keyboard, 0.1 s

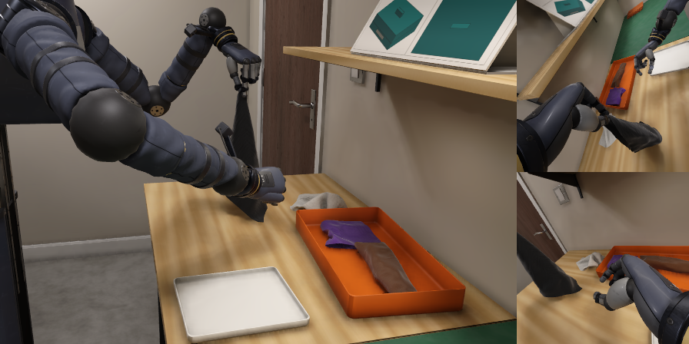R 8 359 1076, -20 58 79, 94 -10 31, 12, tips 15 28 124, 15 66 125, 7 44 74, -10 41 66, -21 39 59. L -34 178 1333, 11 99 -9, -74 14 65, 0, tips 14 -39 125, 17 -50 125, 6 -45 62, -10 -43 56, -22 -42 51. Base. Camera 520, 1 28 96, 100 -2 0

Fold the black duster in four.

L> r1 s2 e2
